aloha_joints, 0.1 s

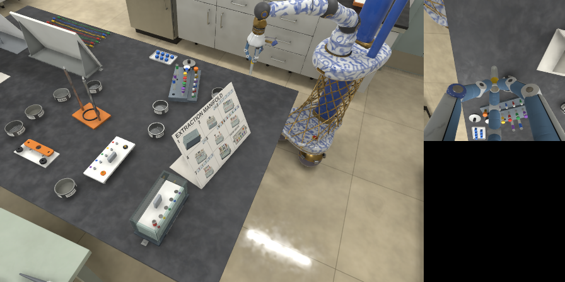R joints -8 56 -47 49 37 86 -28, 659 -113 1061, 1 -1 -100, 100 3 1, 10, tips 0 -13 145, 12 6 146, -10 6 146. Torso joints 577. Base. Camera 1579 766 1924, -39 -50 -78, -82 58 4
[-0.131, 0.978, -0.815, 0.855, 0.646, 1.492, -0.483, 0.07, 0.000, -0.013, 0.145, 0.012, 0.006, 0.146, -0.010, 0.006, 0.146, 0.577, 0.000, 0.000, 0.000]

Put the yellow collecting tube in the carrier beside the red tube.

[-0.131, 0.978, -0.815, 0.854, 0.646, 1.493, -0.483, 0.00, 0.001, -0.001, 0.139, -0.002, -0.002, 0.137, 0.004, -0.001, 0.138, 0.577, 0.017, 0.055, -0.001]
